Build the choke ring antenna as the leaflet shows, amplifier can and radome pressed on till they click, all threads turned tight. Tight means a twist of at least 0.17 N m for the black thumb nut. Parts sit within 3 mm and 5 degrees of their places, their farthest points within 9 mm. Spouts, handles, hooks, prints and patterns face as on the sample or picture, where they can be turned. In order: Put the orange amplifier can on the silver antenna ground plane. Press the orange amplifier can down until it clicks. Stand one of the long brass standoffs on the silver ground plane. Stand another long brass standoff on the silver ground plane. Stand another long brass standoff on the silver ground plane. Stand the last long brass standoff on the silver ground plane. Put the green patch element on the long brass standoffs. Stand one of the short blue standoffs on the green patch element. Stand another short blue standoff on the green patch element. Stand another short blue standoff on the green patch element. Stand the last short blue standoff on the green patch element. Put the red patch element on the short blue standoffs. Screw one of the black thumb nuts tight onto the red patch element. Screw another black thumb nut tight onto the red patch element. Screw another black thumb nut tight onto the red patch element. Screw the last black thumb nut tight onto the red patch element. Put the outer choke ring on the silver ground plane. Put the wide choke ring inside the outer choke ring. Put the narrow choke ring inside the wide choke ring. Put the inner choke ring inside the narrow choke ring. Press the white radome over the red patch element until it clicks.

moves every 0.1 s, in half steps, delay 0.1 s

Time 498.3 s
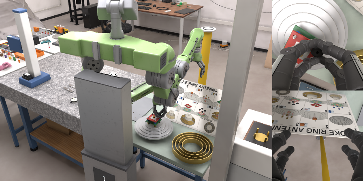C530 R586697646500600500412500547100t518442646i518558647m482558647r482442647e549659582 L529752607500600500599500483000t519503644i518495647m482499644r482506647e458712588

L498498500500530500500t499488493i500526485m500519489r500474484
Lt499490495i500522488m500515492r500476487
Lt500489494i500525485m500517490r500474485
Lt500488494i500526485m500517490r500474485
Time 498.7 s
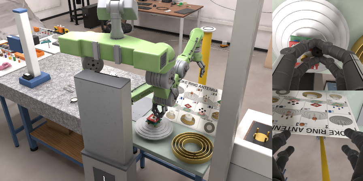C530 R586697646500600500412500547100t518442646i518558647m482558647r482442647e549659583 L529752607499600500588500453000t519502644i518494647m482499644r482508648e458713588

Lt500495497i500517490m500509495r500483490
Lt499509501i500498497m500491501r500501497
Lt499519502i500485499m500479503r500514499
L498498500t500518502i500483500m500478503r500514499
L498488500i500485501m500481503
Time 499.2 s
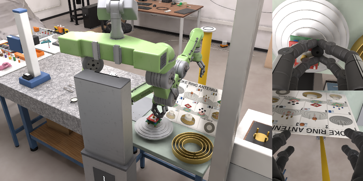C530 R586697646500600500412500547100t518442646i518558647m482558647r482442647e549659583 L529752607499600500588500453000t519507645i518493646m482497643r482510647e458713588

L496480499500492498500
L496482499500456500500m500491501r500503500
L498488500500416500500m500497500
L501492502500392500500m500501500
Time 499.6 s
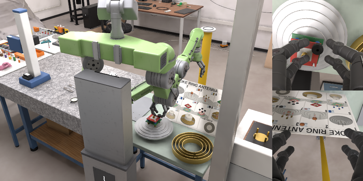C530 R586697646500600500412500547100t518442646i518558647m482558647r482442647e549659583 L529749607500600500593500464030t519523647i518477647m482476647r482523646e458711588

L503494503500386500500
L503496505500386500500
L503498505500386500500
L503500505500384500500
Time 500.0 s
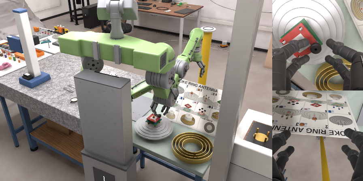C530 R586697646500600500412500547100t518442646i518558647m482558647r482442647e549659583 L530748608500600500592500540030t519523647i518476647m482476647r482524646e458706588

L503498503500386500500
L503498503502386500500
L503500503502386500500
L503500503500386500500
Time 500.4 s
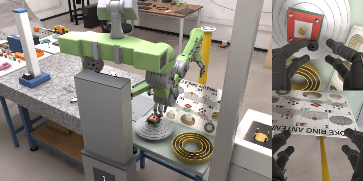C530 R586697646500600500412500547100t518442646i518558647m482558647r482442647e549659582 L531748609500600500534500594030t519523647i518476647m482477647r482524646e459702589

L503500503500386498500
L503504503500392498500
L500508502500406500500
L498514500500442500500
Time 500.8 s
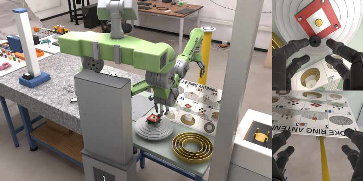C530 R586697646500600500412500547100t518442646i518558647m482558647r482442647e549659583 L532749609500600500465500594030t519523647i518476647m482477647r482524646e459698589

L498520500500476500500
hold
L498504500
hold
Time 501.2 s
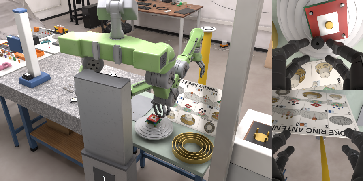C530 R586697646500600500412500547100t518442646i518558647m482558647r482442647e549659582 L533752610500600500435500576030t519523647i518476647m482477647r482524646e459698589

hold
Lt500497500i500503500m500503500r500497500
Lt500495500i500505500m500505500r500495500
Lm500505500
Lt500495500i500505500m500505500r500495500
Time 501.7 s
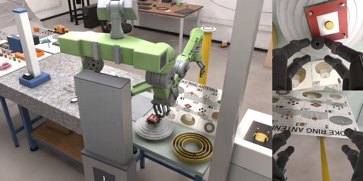C530 R586697646500600500412500547100t518442646i518558647m482558647r482442647e549659582 L532752610500600500435500576024t519520647i518479647m482480647r482521646e459698589

Lt500497500i500502500m500505500r500495500
Lt499500500i500500499m500505500r500495500
Lm500505500r500495500
Lm500505500r500495500
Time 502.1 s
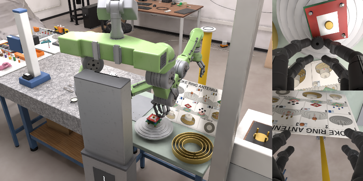C530 R586697646500600500412500547100t518442646i518558647m482558647r482442647e549659583 L532752610500600500435500576022t519518647i518480647m482484647r482516647e459698589

Lm500505500r500495500
Li500499501m500505500r500495500
Lm500505500r500495500
Lm500505500r500495500
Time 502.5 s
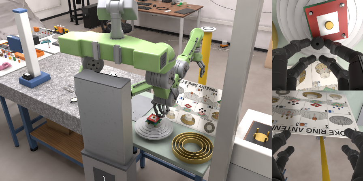C530 R586697646500600500412500547100t518442646i518558647m482558647r482442647e549659583 L532752610500600500435500576023t518519647i518479646m482490647r482510647e459698589

Lt500499500i500501500m500502500r500497500
Lt500484494i500522492m500520490r500481490
Lt501470485i500540478m500537474r500464474
Lt501462476i500549464m500546458r500455459
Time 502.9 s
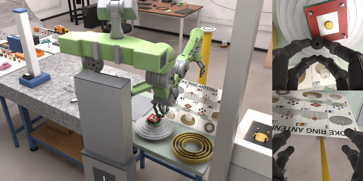C530 R586697646500600500412500547100t518442646i518558647m482558647r482442647e549659583 L532752610500600500435500576020t518517647i518481647m482494647r482506646e459698589

L499498498500504500500i500548465m500544460r500456461
L502498492500530500500t500464477i500548465m500544460r500456461
L505496489500556498500
L503496486500570498500m500544461
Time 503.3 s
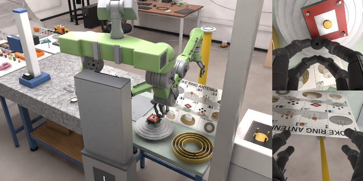C530 R586697646500600500412500547100t518442646i518558647m482558647r482442647e549659582 L533752609500600500446500584017t519515646i518482646m482496645r482505645e459698589

L501496486500574500500
L502498484500576500500
L499498485500576500500
L497496485500576500500
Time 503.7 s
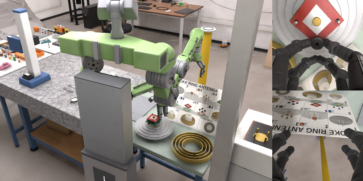C530 R586697646500600500412500547100t518442646i518558647m482558647r482442647e549659582 L534752607500600500494500600017t519515646i518482646m482496645r482505645e459700588

L495496485500576500500
L493496486500574500500
L491498486500574500500
L491498488500574500500
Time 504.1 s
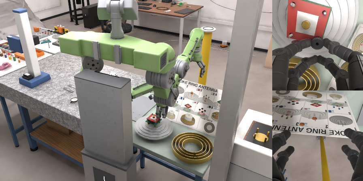C530 R586697646500600500412500547100t518442646i518558647m482558647r482442647e549659582 L533752605500600500544500590017t520515646i518482646m482496645r482505645e459702588

L490496489500570500500
L492496492500548502500
Li501548466
Li501548466
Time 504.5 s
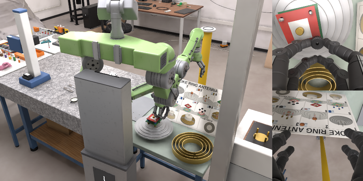C530 R586697646500600500412500547100t518442646i518558647m482558647r482442647e549659582 L532752603500600500575500566017t520515646i518482646m482496645r482505645e458704587

Li502548466
Lt498472485i501539477m500536473r500464474
Lt499490496i501515495m500514493r500486493
Lt500501500i500500501m500500501r500500501
Lt500501500i500499500m500499500r500501500
L496496499t500501499i500498499m500499499r500501499
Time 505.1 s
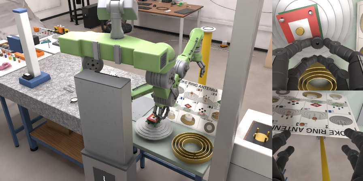C530 R586697646500600500412500547100t518442646i518558647m482558647r482442647e549659582 L532752603500600500576500565020t520518646i518481647m482494647r482506646e458704587

L496484501t500501499i500498499m500499499r500501499
L493470504500496498500t499504500i500495500m500494500r500506500
L477470519500474498500t499508500i500492500m500485500r500515500
L458482538500450500500t499506501i500495501m500485501r500514501
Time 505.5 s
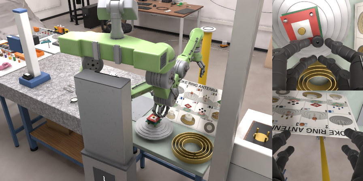C530 R586697646500600500412500547100t518442646i518558647m482558647r482442647e549659582 L532748604500600500574500567027t520521646i518478646m482490646r482510646e458703587

L445490551500428502500t499502500i500498500
L442494556500416500500t499498500i500502500r500505500
L441498558500412500500i500503500r500503500
L444500557500412502500
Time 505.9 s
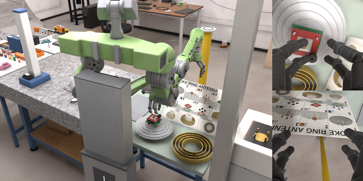C530 R586697646500600500412500547100t518442646i518558647m482558647r482442647e549659582 L523746613501600500539500592034t519525646i518474646m482478647r482522646e451700588

L444500557501412502500
L442502556501412502500
L442504556502412500500
L442504556500412500500
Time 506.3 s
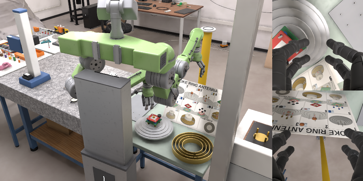C530 R586697646500600500412500547100t518442646i518558647m482558647r482442647e549659583 L511747625500600500477500597031t519524646i518476646m482477647r482523646e445698588

L442506556500412500500
L442508554502412500500
L444510555501412502500
L444508555501414502500
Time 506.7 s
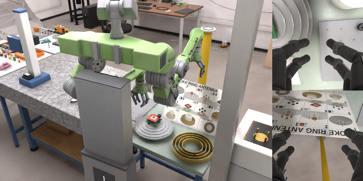C530 R586697646500600500412500547100t518442646i518558647m482558647r482442647e549659583 L499748637501600500424501565031t519524646i518477646m482477647r482524646e441696587

L444510555500414500500
L444512555502412500500
L444516555502412500500
L444518555502412500500
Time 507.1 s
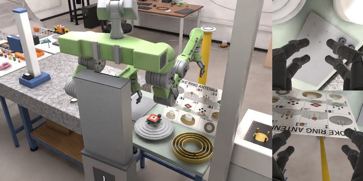C530 R586697646500600500412500547100t518442646i518558647m482558647r482442647e549659583 L487751650500600500400500500031t519524646i518477646m482477647r482524646e440694589

L445520553500412500500
L445522553502412500500
L447526551502412500500
L449530552501414502500
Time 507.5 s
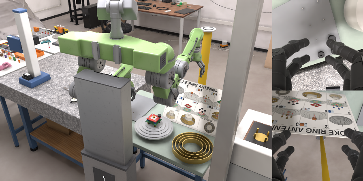C530 R586697646500600500412500547100t518442646i518558647m482558647r482442647e549659582 L476756661500600500419500441031t519524646i518477646m482477647r482524646e440694592

L452538548502412500500
L457544541502416500500
L471542528502430500500
L484536515502450500500
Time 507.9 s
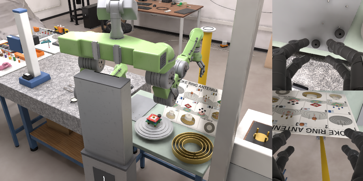C530 R586697646500600500412500547100t518442646i518558647m482558647r482442647e549659582 L466764671500600499467499406031t519523646i518477646m482477647r482524646e441695598

L493520503502474500500
L499506498
hold
hold
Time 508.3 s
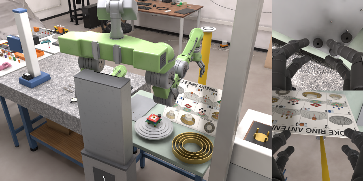C530 R585697646500600500412500547100t518442646i518558647m482558647r482442647e549659582 L465768672500600500484500401031t519523646i518477646m482477647r482524646e441696599

hold
L499500498500500500500
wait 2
L501500496
hold
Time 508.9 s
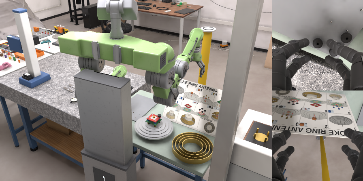C530 R586697646500600500412500547100t518442646i518558647m482558647r482442647e549659582 L465768672500600500484500401031t519523646i518477646m482477647r482524646e441696599

hold
hold
L498510500t500496500i500505500m500505500r500496500
L498522500
L499530498t500496500i500505500m500506500
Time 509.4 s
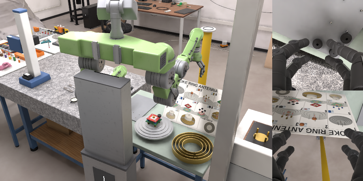C530 R586697646500600500412500547100t518442646i518558647m482558647r482442647e549659582 L465769672500600500484500401029t519523646i518477646m482478647r482523646e441696599

Re501498502 L500530498t500496500i500504500r500496500e501520504
L500528498t500496500i500503500r500496500
L500522498t500496499i500506498m500507498r500494499
L499512498t500487495i500520492m500521491r500481493
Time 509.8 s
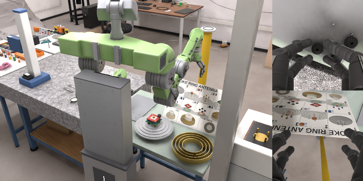C530 R586697646500600500412500547100t518442646i518558647m482558647r482442647e549659582 L465775672500600500483500401018t519517646i518483647m482483647r482518646e441700600

Lt500498499i500503499m500504498r500497499
Lt500503502i500495502m500494502r500504502
Li500489504
Lr500505502
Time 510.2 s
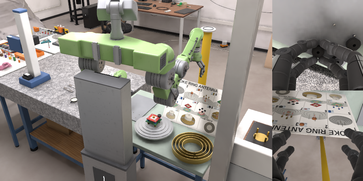C530 R586697646500600500412500547100t518442646i518558647m482558647r482442647e549658582 L465777672500600500483500401006t519512645i518490644m482491644r482511645e441700600

Li500498501
L500498500
hold
hold
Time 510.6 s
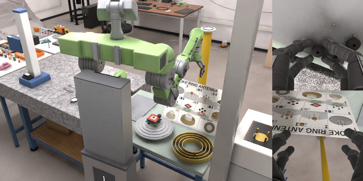C530 R586697646500600500412500547100t518442646i518558647m482558647r482442647e549658582 L465777672500600500483500401016t519516647i518484646m482485646r482516646e441700600

L500498498
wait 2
Lt500494500i500505500m500505500r500495500
hold
Lt500494500i500505500m500505500r500495500
Lt500494500i500505500m500505500r500495500
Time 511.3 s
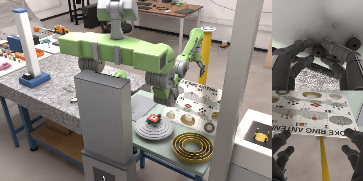C530 R586697646500600500412500547100t518442646i518558647m482558647r482442647e549658582 L465777672500600500483500401008t519512647i518487647m482487647r482513647e441700600

Lt500494500i500505500m500505500r500495500
Li500505500m500505500r500495500
L499490498i500505500m500505500r500495500
L500474498t500495498i500506498m500506498r500495498
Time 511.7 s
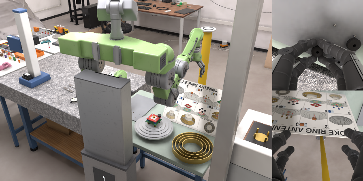C530 R586697646500600500412500547100t518442646i518558647m482558647r482442647e549658582 L465777672500600500483500401000t519506647i518492647m482492647r482508647e441700600

L506452491500494500500t500493497i500509496m500508496r500492496
L515432481500486500500t500495498i500506497m500505498r500495498
L527422465500478500500t500495498i500507497m500506498r500494498
L542422450500472500500t500494497i500508496m500507497r500493497
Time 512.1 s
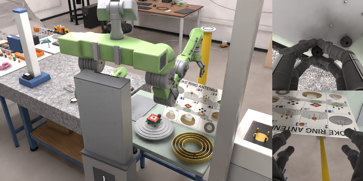C530 R586697646500600500412500547100t518442646i518558647m482558647r482442647e549658582 L466770671500600500486500401000t519505647i518493647m482494647r482507646e441697598

L556432437498468500500i500509496
L562442430498468500500i500510496m500508496r500492496
L566452427498470500500t500493496i500511495m500510495r500490495
L569460424498470500500t500492496i500512495
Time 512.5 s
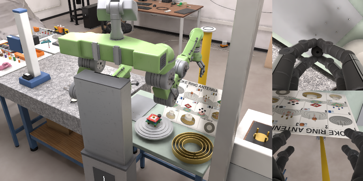C530 R586697646500600500412500547100t518442646i518558647m482558647r482442647e549658582 L477754659500600501509501400000t519505647i518493647m482494647r482506647e440694591

L570468420498468500500
L570474420498468500500
L572480418498470500500
L575482417498470500500
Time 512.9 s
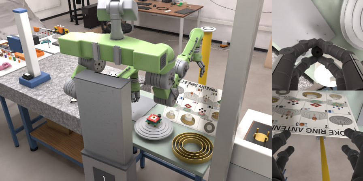C530 R586697646500600500412500547100t518442646i518558647m482558647r482442647e549658582 L491747644500600501530501405000t519504646i518493647m482495646r482506646e439695587

L575486417498468500500
L575492417498468500500
L570496420498470500500
L564498427499474498500
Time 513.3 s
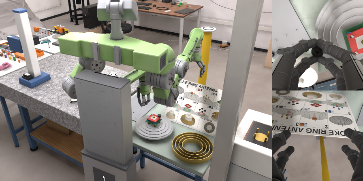C530 R586697646500600500412500547100t518442646i518558647m482558647r482442647e549658582 L507744627499600501550501413000t519504646i518493647m482495646r482506646e442694587

L553498440499478498500
L537500455499484498500
L520500474498490500500
hold
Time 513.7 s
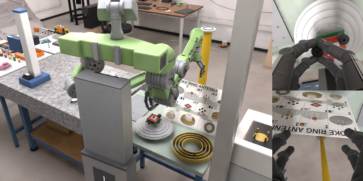C530 R586697646500600500412500547100t518442646i518558647m482558647r482442647e549658582 L518744615500600500563500422000t519504646i518493647m482495646r482506646e447693587

L500498498
L498498500500500498500
hold
L497500497
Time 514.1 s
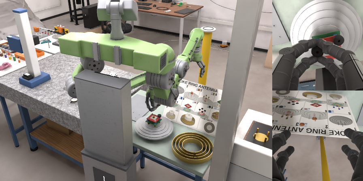C530 R586697646500600500412500547100t518442646i518558647m482558647r482442647e549658582 L519744614500600500564500423000t519504646i518493647m482495646r482506646e448693587

hold
L497508497
L496520499
L496528499
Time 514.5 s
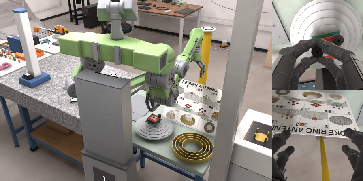C530 R586697646500600500412500547100t518442646i518558647m482558647r482442647e549658582 L519744614500600500564500423000t519504646i518493647m482495646r482506646e447694587

L496526499
L496520499
L499516498
L499512498
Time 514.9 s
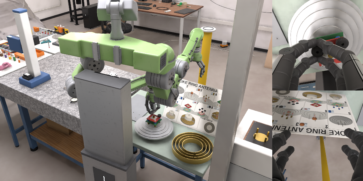C530 R586697646500600500412500547100t518442646i518558647m482558647r482442647e549658582 L518750614500600500564500423000t519504646i518493647m482495646r482506646e447696587

Lt500495498i500508496m500507497r500493497
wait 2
Lt500490495i500514493m500513494r500487494
L499500498500504500500t500484492i500522488m500521489r500479489
Re501498502 L499500498500510500500t499482490i500526486m500524486r500475486e504512501
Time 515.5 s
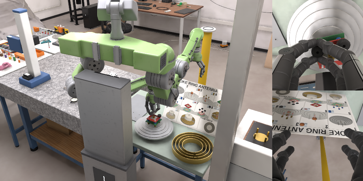C530 R586697646500600500412500547100t518442646i518558647m482558647r482442647e549658582 L519752614500600500564500423000t519505647i518493647m482495646r482506646e447697587

Re501496502 L498500500500522500500e504518501
L498500500500558500500
L496500499500594500500
L499500498500616500500t500482490i500527484m500524486r500476486
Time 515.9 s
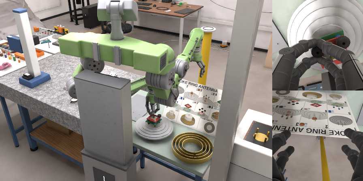C530 R586697646500600500412500547100t518442646i518558647m482558647r482442647e549658582 L519752614500600500548500412000t518503646i518493647m482497645r482504645e447699587

L499500498500618500500t500480489i500530482m500527483r500473483
L496498499500620500500t500479487i500531479m500530480r500470480
L498498500500620500500t500478486i500533477m500531478r500469478
L498500500500620500500i500533478m500531479r500469479
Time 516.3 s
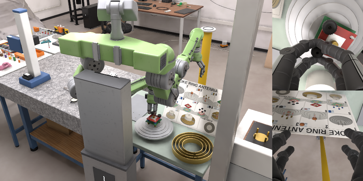C530 R586697646500600500412500547100t518442646i518558647m482558647r482442647e549658582 L519752614500600500468500405000t519502646i518494646m482497646r482504646e447702587

Re502500500 L499500498500620500500i500534477e507526504
L499498498500620500500r500468478
L499498498500620500500
L499498498500620500500
